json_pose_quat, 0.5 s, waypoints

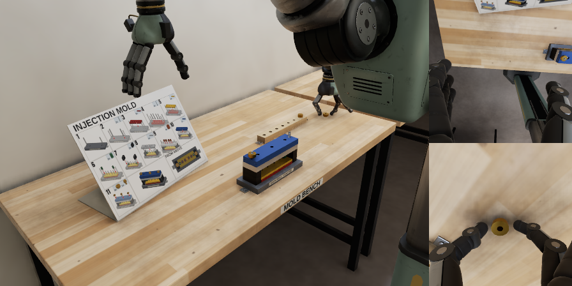R 542 -601 21, -1 1 -100, -68 -73 0, 35, tips 0 -27 144, 23 102 129, 0 26 147, -23 103 129. L 438 348 413, 0 0 -100, 0 -100 0, 126, tips 0 76 145, 23 -74 147, 0 -74 147, -23 -74 147. Base. Camera -247 810 655, 66 -60 -45, -69 -73 -4
{"right": {"position": [0.542, -0.601, 0.021], "rotation": [0.003, -0.930, 0.366, 0.004], "gripper": 0.035, "thumb": [0.000, -0.027, 0.144], "index": [0.023, 0.102, 0.129], "middle": [0.000, 0.026, 0.147], "ring": [-0.023, 0.103, 0.129]}, "left": {"position": [0.438, 0.348, 0.413], "rotation": [0.000, -1.000, 0.000, 0.001], "gripper": 0.126, "thumb": [0.000, 0.076, 0.145], "index": [0.023, -0.074, 0.147], "middle": [0.000, -0.074, 0.147], "ring": [-0.023, -0.074, 0.147]}, "base": [0.000, 0.000, 0.000]}

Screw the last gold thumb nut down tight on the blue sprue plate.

{"right": {"gripper": 0.020, "thumb": [0.000, -0.022, 0.144], "middle": [0.000, 0.017, 0.147], "ring": [-0.023, 0.102, 0.129]}, "left": {"position": [0.439, 0.348, 0.413]}}
